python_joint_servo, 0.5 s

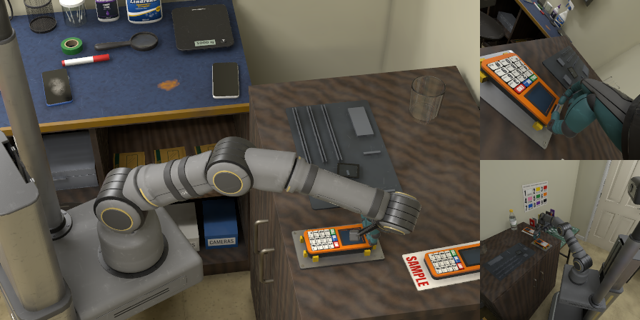R joints 43 51 -3 54 38 91 -116, 472 -268 34, 1 3 -100, 41 91 3, 10, tips 14 23 91, 15 53 92, 5 38 56. Torso joints 491. Base. Camera -300 -1044 1305, 37 61 -70, 85 -53 -1
arm.servo_j([0.751, 0.890, -0.059, 0.950, 0.666, 1.587, -2.032])
arm.gripper.move(0.010)
arm.move_thumb(0.014, 0.023, 0.091)
arm.move_index(0.015, 0.053, 0.092)
arm.move_middle(0.005, 0.038, 0.056)
torso.move(0.491)
base.move(0.000, 0.000, 0.000)

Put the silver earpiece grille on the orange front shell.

arm.servo_j([0.745, 0.884, -0.057, 0.974, 0.666, 1.569, -2.038])
arm.gripper.move(0.000)
arm.move_thumb(0.014, 0.032, 0.087)
arm.move_index(0.017, 0.043, 0.088)
arm.move_middle(0.005, 0.038, 0.055)
